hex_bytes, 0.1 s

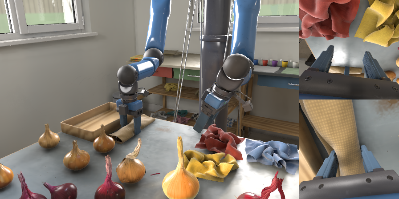R -90 435 957, 0 100 0, 83 0 -56, 55. L 168 354 802, -36 91 23, -60 -3 -80, 70. Base. Camera 452, -1 31 95, 100 3 0

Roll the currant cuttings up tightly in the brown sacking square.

80580B802800800800717800800800800800800409800800800
